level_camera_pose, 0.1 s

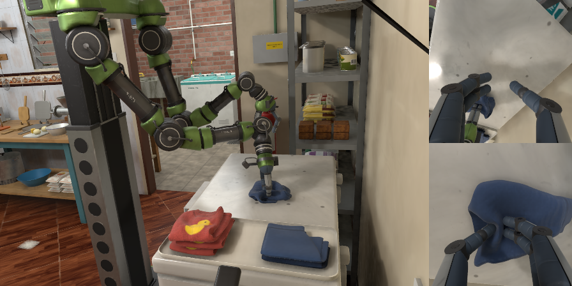R 152 569 1137, 5 100 0, 3 0 100, 11, tips 0 -16 144, 12 13 145, -12 11 146. L 201 415 1416, 5 99 -11, 99 -4 15, 31, tips 0 24 145, 12 -23 147, -12 -23 147. Base. Camera 598, -3 30 95, 100 9 0
R538642534505600500503500600011t500500500i500500500m500500500 L550604604505599489599496515031t500500500i500500500m500500500 B500500500

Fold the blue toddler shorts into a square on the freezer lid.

R538641534504600500503500600040t500486501i500517501m500518500 L550604604506599489599496515031m500499501
